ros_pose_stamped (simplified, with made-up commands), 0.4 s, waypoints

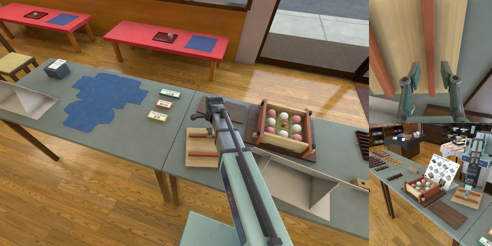R 601 254 69, 0 0 -100, 96 30 0, 38. Base. Camera 25 195 886, 57 20 -79, 33 -94 0
pose: {position: {x: 0.6012, y: 0.2536, z: 0.0690}, orientation: {x: -0.593, y: -0.805, z: 0.001, w: 0.000}}
gripper: {position: 0.0382}
base: {forward: 0.0000, left: 0.0000, turn_left: 0.000}

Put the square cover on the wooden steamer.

pose: {position: {x: 0.6020, y: 0.2549, z: 0.0311}, orientation: {x: -0.593, y: -0.805, z: 0.001, w: 0.000}}
